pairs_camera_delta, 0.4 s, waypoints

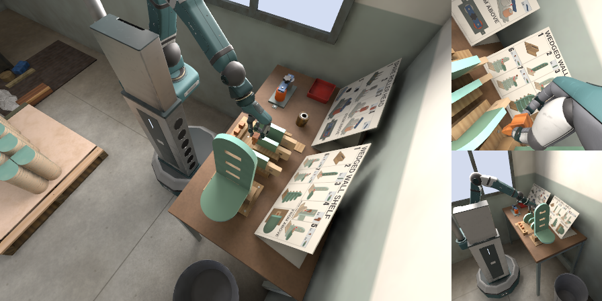R 112 -55 813, -9 71 70, 89 37 -26, 7, tips 15 32 124, 16 63 125, 7 44 63. Base. Camera 900, -2 -49 -87

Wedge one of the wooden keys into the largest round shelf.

position x=+0 y=+0 z=+0 rotation rx=+0.0 ry=+0.1 rz=+0.1 grip=-7 thumb thumb_x=+2 thumb_y=+12 thumb_z=-3 index index_x=+1 index_y=-11 index_z=-4 middle middle_x=+0 middle_y=+1 middle_z=+0 | base forward=-23 left=+0 turn_left=-0.9
